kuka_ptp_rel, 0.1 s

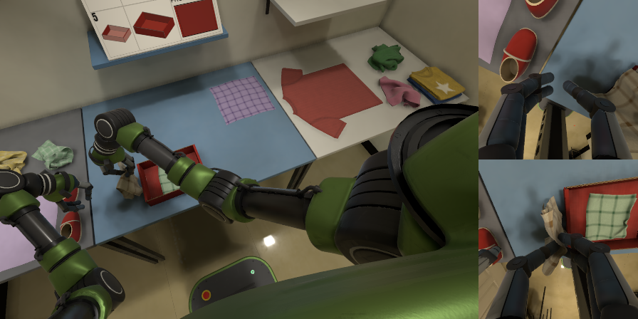R joints -34 36 69 32 -80 128, 577 187 149, 0 1 -100, -3 -100 -1, 0, tips 0 -6 143, 12 8 145, -12 7 145. L joints 23 17 95 41 -105 106, 550 343 112, -1 0 -100, 43 -90 0, 14, tips 0 16 146, 12 -15 146, -12 -15 147. Torso joints 653. Base. Camera 96 -25 842, 46 -21 -86, -41 -91 0

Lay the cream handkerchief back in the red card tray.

R: PTP_REL {A1 0.88, A2 -1.07, A3 1.37, A4 0.73, A5 -0.42, A6 -0.58}
L: GRIP(13.8)
